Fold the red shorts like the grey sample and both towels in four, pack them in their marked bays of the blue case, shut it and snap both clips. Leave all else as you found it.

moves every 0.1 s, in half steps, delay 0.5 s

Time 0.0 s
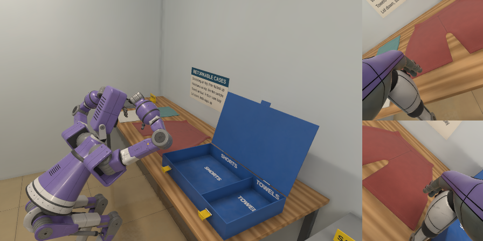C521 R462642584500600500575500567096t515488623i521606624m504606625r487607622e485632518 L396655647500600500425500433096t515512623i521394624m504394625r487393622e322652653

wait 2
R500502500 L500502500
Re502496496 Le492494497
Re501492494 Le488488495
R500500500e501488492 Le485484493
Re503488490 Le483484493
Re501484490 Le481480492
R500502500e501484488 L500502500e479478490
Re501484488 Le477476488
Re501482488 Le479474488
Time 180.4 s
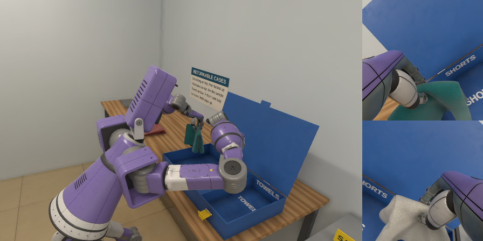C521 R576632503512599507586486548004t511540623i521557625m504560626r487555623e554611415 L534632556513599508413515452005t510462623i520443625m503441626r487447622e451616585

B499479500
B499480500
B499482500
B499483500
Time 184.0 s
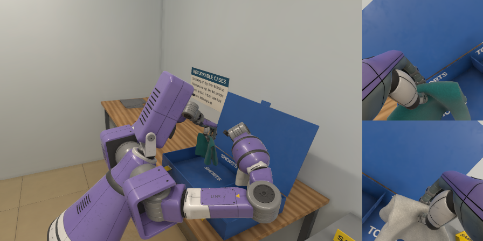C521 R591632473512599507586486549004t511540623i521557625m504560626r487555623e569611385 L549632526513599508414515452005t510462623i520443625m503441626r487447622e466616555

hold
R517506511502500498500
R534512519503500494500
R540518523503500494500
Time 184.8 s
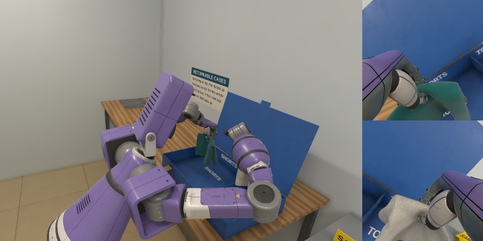C521 R592633474513599508586485549004t511540623i521557625m504560626r487555623e569612385 L549632526513599508414515452005t510462623i520443625m503441626r487447622e466616555

R527528516503500494500
R525530516503500494500
R525534514503500494500e500512504
R523538512504500496500e502516504
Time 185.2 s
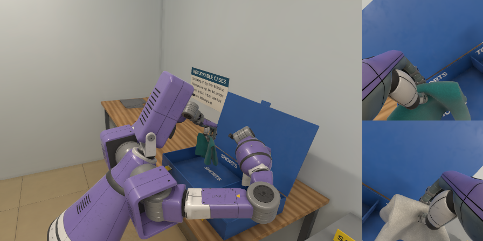C521 R600637479517598510585480548004t511540623i521557625m504560626r487555623e570615388 L549632526513599508414515452005t510462623i520443625m503441626r487447622e466616555

R521540512504500496500e502524506
R517546511504502496500e502528506
R515538509505502494500e500520502
R506546503503500494500e500526498
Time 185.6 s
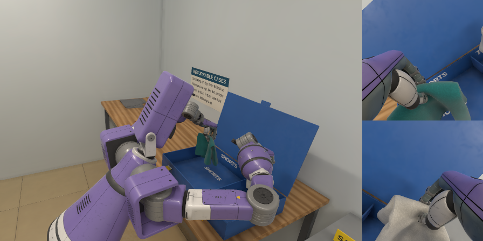C521 R607643482522597512584475548004t511540623i521557625m504561626r487555623e571619390 L549632526513599508414515452005t510462623i520443625m503441626r487447622e466616555

R502546500503500494500e499524492
R498548498503500494500e497530490
R498544498503500494500e497526492
R498526498
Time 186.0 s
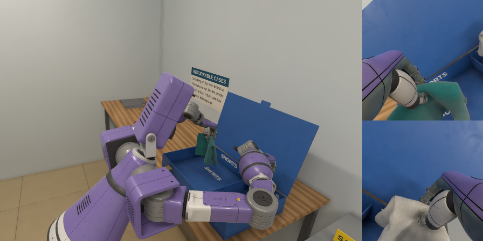C521 R612651485525596514583471547004t511540623i521557625m504561626r487555623e571623391 L549632526513599508414515452005t510462623i520443625m503441626r487447622e466616555

R498512500
hold
R500500500
hold
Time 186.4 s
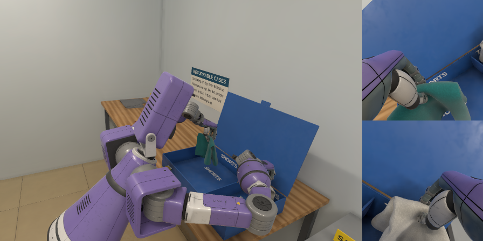C521 R613661485529594517582466546004t511540623i521557625m504561626r487555623e571629390 L549632526513599508414515452005t510462623i520443625m503441626r487447622e466616555

hold
hold
hold
hold
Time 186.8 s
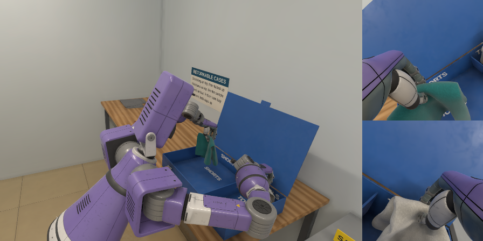C521 R612664485531594517581465546004t511540623i521557625m504561626r487555623e571630389 L549632526513599508414515452005t510462623i520443625m503441626r487447622e466616555

hold
hold
hold
hold
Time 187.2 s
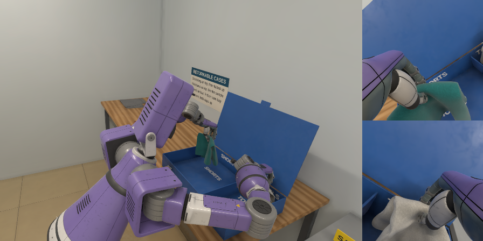C521 R612664485531594517581465546004t511540623i521557625m504561626r487555623e571630389 L549632526513599508414515452005t510462623i520443625m503441626r487447622e466616555

R498502500
R490508495504500496500
R481514490505500492500
R477518486505500490500
R477518486505500492500
R475518486503500494500
R477514486503500494500t508527487
